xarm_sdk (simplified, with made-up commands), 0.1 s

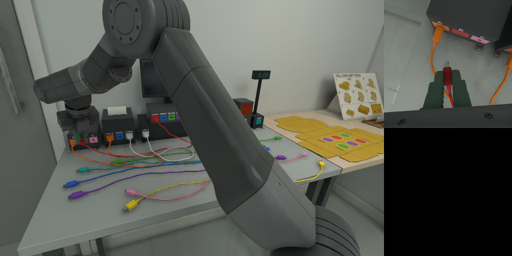R 648 405 879, 32 15 -93, 44 -90 1, 11. Base. Camera -60 241 1195, 87 -31 -39, -32 -95 3
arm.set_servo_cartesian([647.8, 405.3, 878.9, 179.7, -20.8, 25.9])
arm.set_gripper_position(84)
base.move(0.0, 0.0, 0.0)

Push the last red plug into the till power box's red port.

arm.set_servo_cartesian([651.3, 413.6, 871.6, 179.6, -20.7, 16.4])
arm.set_gripper_position(0)
base.move(-0.1, 0.0, 0.0)
